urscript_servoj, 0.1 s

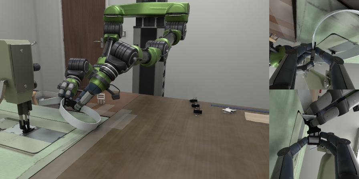R joints -12 41 69 0 -63 -23, 882 -21 71, 89 44 -10, -4 30 95, 28, tips 0 -23 145, 12 23 146, -12 20 146. L joints -4 67 30 21 -52 -147, 872 35 58, 9 -68 -73, 95 28 -15, 1, tips 0 8 144, 12 -8 146, -12 -13 147. Torso joints 382. Camera 1416 436 280, -91 -33 -24, -35 94 3
servoj([-0.2034, 0.7072, 1.2044, -0.0043, -1.0934, -0.4005]) # right
rq_move(199) # right
set_thumb([0.000, -0.023, 0.145]) # right
set_index([0.012, 0.023, 0.146]) # right
set_middle([-0.012, 0.020, 0.146]) # right
servoj([-0.0778, 1.1640, 0.5293, 0.3687, -0.9052, -2.5573]) # left
rq_move(253) # left
set_thumb([0.000, 0.008, 0.144]) # left
set_index([0.012, -0.008, 0.146]) # left
set_middle([-0.012, -0.013, 0.147]) # left
set_torso([0.382])

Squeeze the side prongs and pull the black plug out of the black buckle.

servoj([-0.2030, 0.7070, 1.2055, -0.0038, -1.0947, -0.4009]) # right
rq_move(228) # right
set_thumb([0.000, -0.011, 0.142]) # right
set_index([0.012, 0.013, 0.143]) # right
set_middle([-0.012, 0.012, 0.144]) # right
servoj([-0.0778, 1.1637, 0.5298, 0.3676, -0.9050, -2.5565]) # left
rq_move(255) # left
set_thumb([0.000, -0.012, 0.134]) # left
set_index([0.012, 0.007, 0.138]) # left
set_middle([-0.012, 0.006, 0.138]) # left
